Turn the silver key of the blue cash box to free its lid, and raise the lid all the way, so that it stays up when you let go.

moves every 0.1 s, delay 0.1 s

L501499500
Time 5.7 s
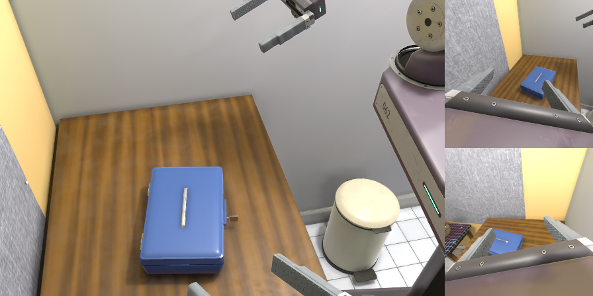C545 R512610448415537462455489589110e580526453 L504613313442534574581533549110e567537289

R500504497498500501500
R499511492496499503493
R498521485493498504500
R497530478490497505488
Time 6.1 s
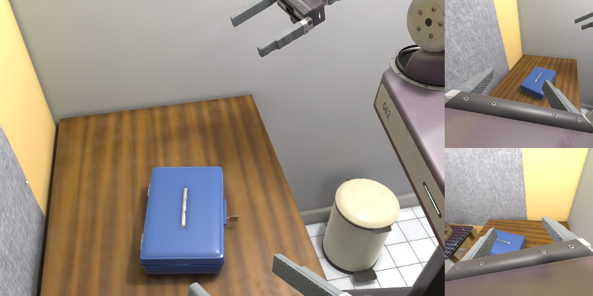C545 R511614445415533460455491589103e578529457 L504613312442534574581533549110e568537289

R498537474489498505500
R499541473490499504485
R501542473491500503500 L500500500
R502543473492501502486
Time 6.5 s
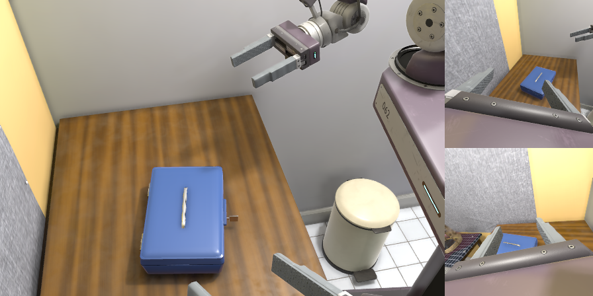C545 R510630434414521453452501588076e566549472 L504613313442534574581533549110e568537289

R503544472494501500500
R504545472495501499487
R505545473497502498500
R506545474498502497489
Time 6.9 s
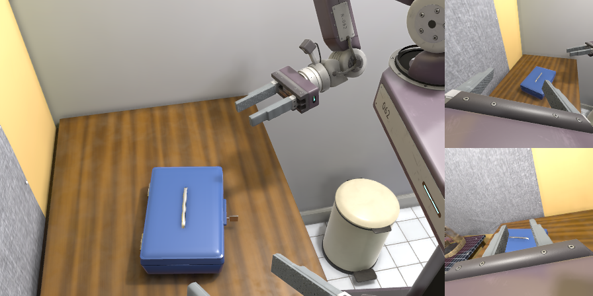C545 R511648423413515453454509588049e555578477 L503613313442534574581533549110e567537289

R507546474500502496500
R507546473502502495496
R508546474504502495500
R509547474506502494500
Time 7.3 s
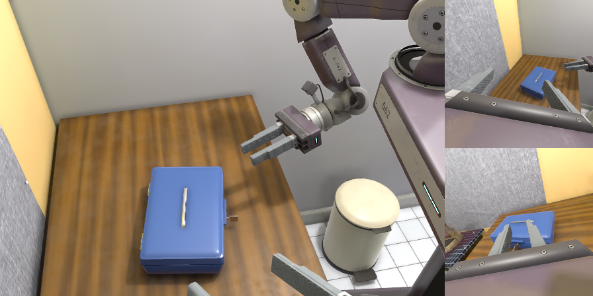C545 R513668412413520456457511590034e546601469 L503613313442534574581533549110e567537289

R509545476508501494500
R509542478510500494500
R508534483509500494500
R506524488507500495500
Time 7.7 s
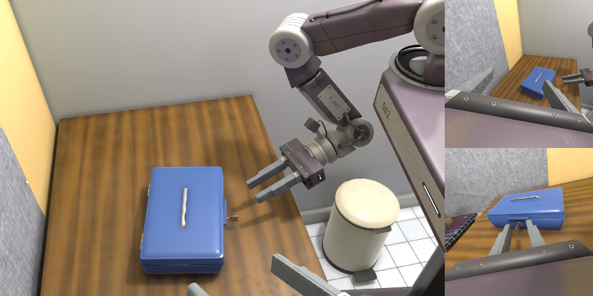C545 R516687402414531459458503591034e538616449 L503613312442534574581533549110e567537289

R504513493505500497500
R502505498
hold
hold
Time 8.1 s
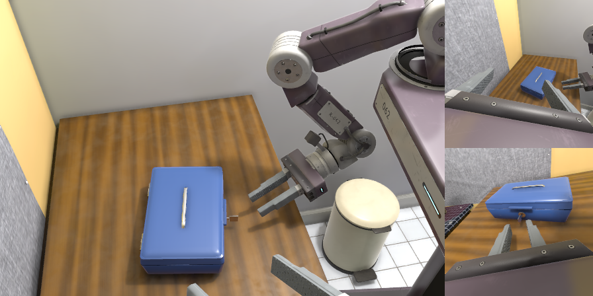C545 R518692399415537461458500591034e535619436 L503613312442534574581533549110e567537289

hold
hold
R500500500500500500497
R496502497
R490505495
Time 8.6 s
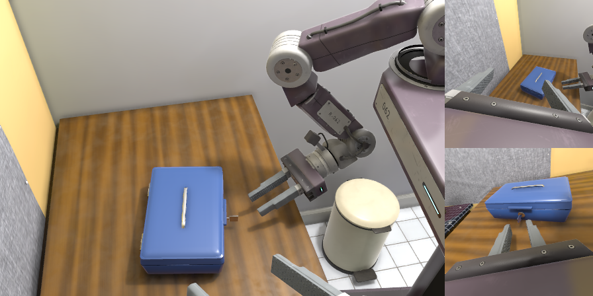C545 R517692399415537461458500591034e535619436 L503613312442534574581533549110e567537289

R486507493500500500493
R484507492500500500490
R485506493
R487506494
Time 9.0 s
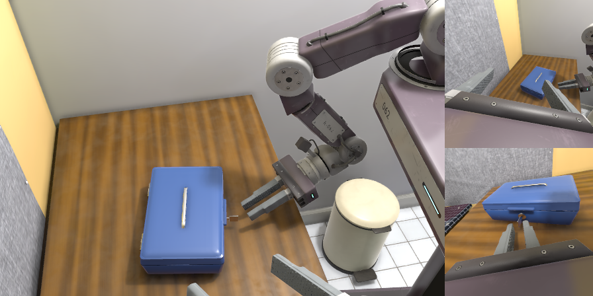C545 R512695396415537461458500591021e533618427 L503613312442534574581533549110e567537289

R489505495
R490504495
R494502498
hold
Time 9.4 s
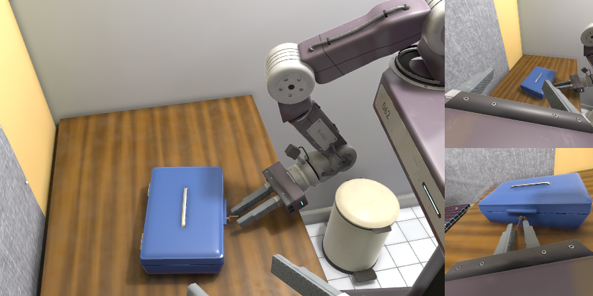C545 R506697393415537461458500591021e532618421 L503613312442534574581533549110e567537289

R501500501
R501500501500501500479
hold
hold
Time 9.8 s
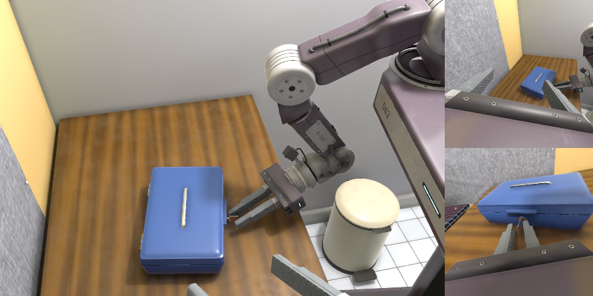C545 R506698394415537462459500591009e532618420 L503613312442534574581533549110e567537289

hold
R501499499502497501500
R501499499512493506500
R501499499524487511500
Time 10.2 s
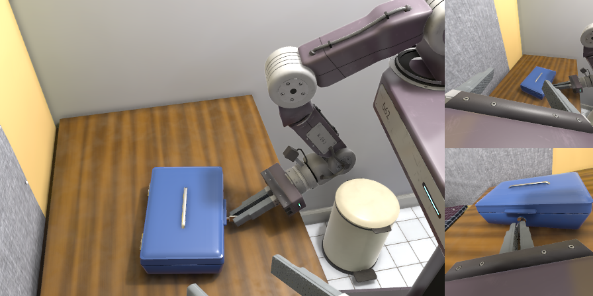C545 R505698394415537463460499592008e532618418 L503613312442534574581533549110e567537289

R501499499536482517500
R501499499543479520500
R500500499547478521500
R497501499549478521500
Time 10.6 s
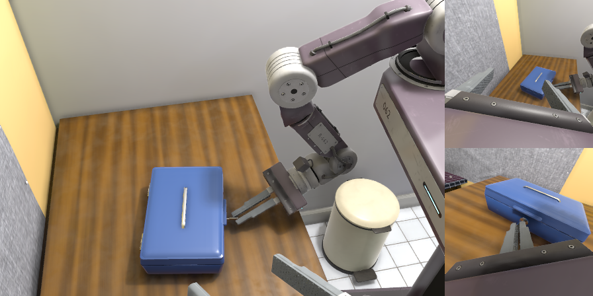C545 R507697394415536462449450570006e532618419 L504613312442534574581533549110e567537289

R495501499549478521500
R494501499547479521500
R493501499540482518500
R493501499530486513513
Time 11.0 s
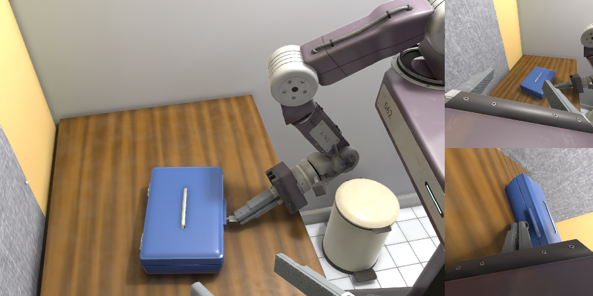C545 R508697394415536462460409503003e532618420 L504612312442534574581533549110e567537289

R493501499517492507500
R492501499507497503500
hold
R499500500500500500507
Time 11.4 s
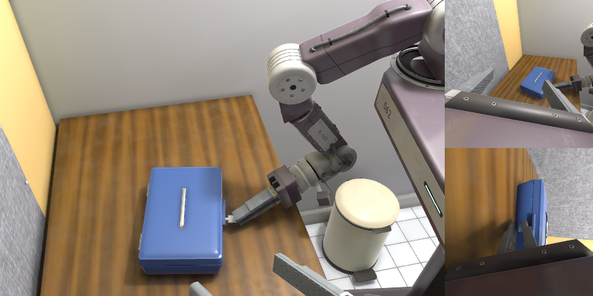C545 R506697393415536461473408473016e532618420 L504613312442534574581533549110e567537289

R507496504498501497500
R513492506495502494512
R512486504491504491500
R507482499489505489508
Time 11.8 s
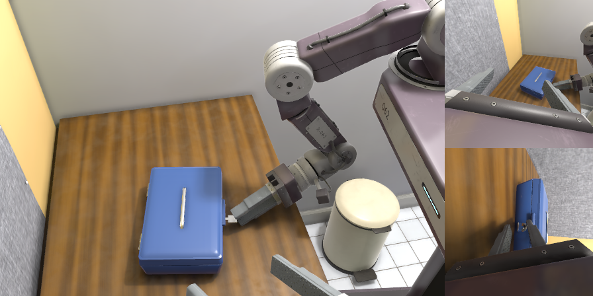C545 R508696394417539461469408475035e531616422 L503613312442534574581533549110e567537288

R497480493489504489500
R489481489489503490500
R484484490490503491500
R485488493492503492500
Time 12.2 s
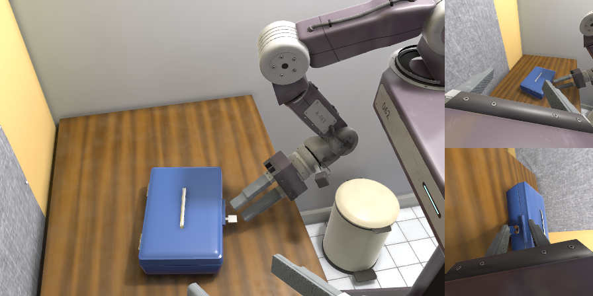C545 R507689392421546459453412492043e527604420 L503613312442534574581533549110e567537289

R491493496
hold
hold
hold
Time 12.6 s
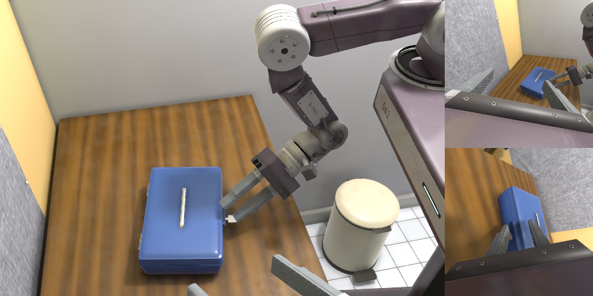C545 R503686390423548458447415499043e526596417 L503613312442534574581533549110e567537289

hold
hold
R501499502
hold
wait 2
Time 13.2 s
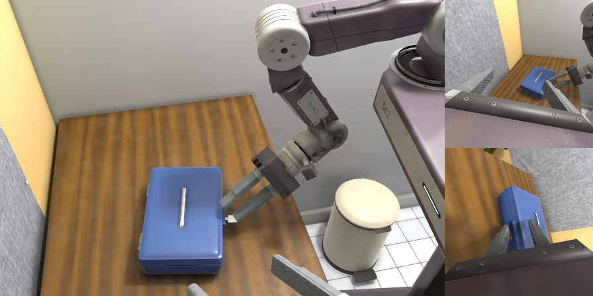C545 R503685390423548458447415499043e526596418 L503613312442534574581533549110e567537289

R496502498
R491504495
R490504494
R492504495
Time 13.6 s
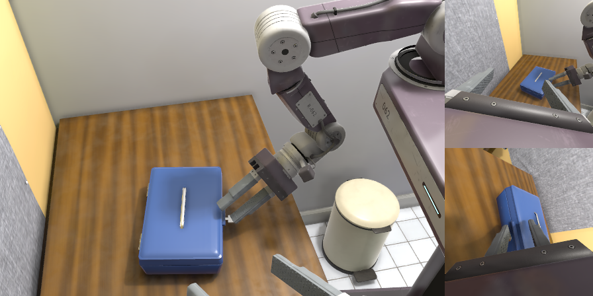C545 R501686389423548458447415500043e526597416 L503613312442534574581533549110e567537289

R495503498
R498501499
R498498500
R498496500500500499500
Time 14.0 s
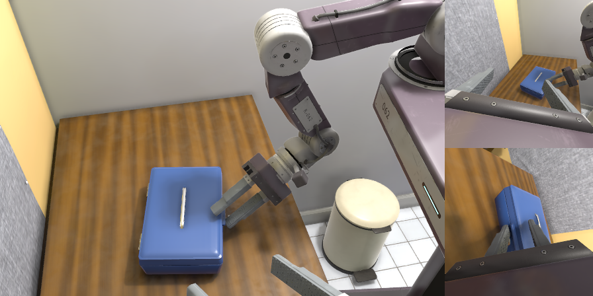C545 R498688387423548458447415499043e526597414 L503613312442534574581533549110e567537289

R499492501499499497500
R498487501499499494500
R496481501499499490500
R495476500499499487500
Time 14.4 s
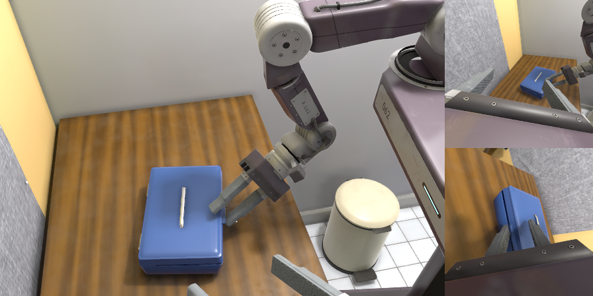C545 R497685387426552457443418499044e526591416 L503613312442534574581533549110e567537289

R491473500499499484500
R489471499499499483500
R485469499499499482500
R483471499499500482500
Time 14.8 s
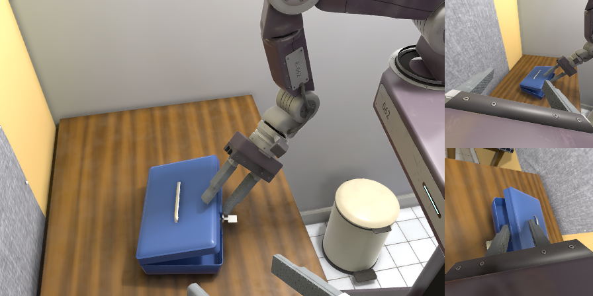C545 R495675387441567455425434499044e529566418 L504613312442534574581533549110e567537288

R482474500500501483500
R482479500501501484500
R482482500502501485500
R482484501503501487500
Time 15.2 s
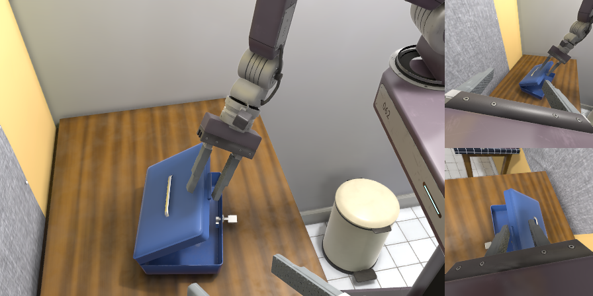C545 R488665386461580455410456499044e536550418 L503613312442534574581533549110e567537288

R481486501503501488500
R475486499504502489500
R468486498506502490500
R461487499508502494488
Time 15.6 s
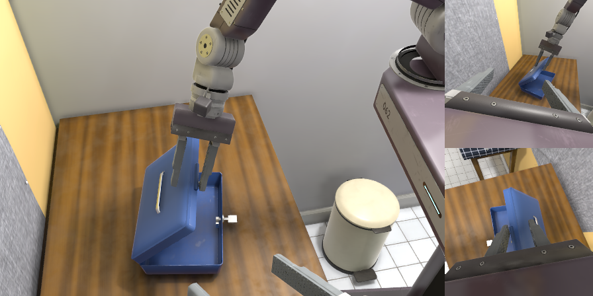C545 R481659386478588459403475499044e536549417 L504613312442534574581533549110e567537289

R454488499508503501500
R450490498507503507483
R448491499507502511500
R453493500506502511500
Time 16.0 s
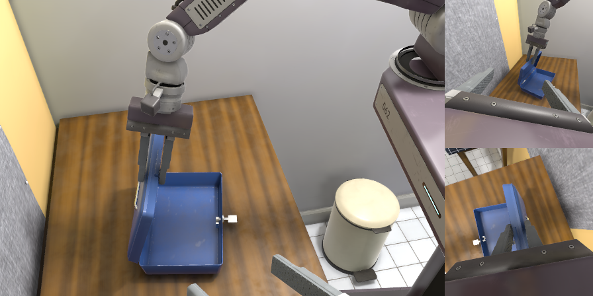C545 R463654385479593470403477499027e532558413 L503613312442534574581533549110e567537289

R459497501505502509500
R468501501503501507497
R477502501502501506500
R487502501502501504500
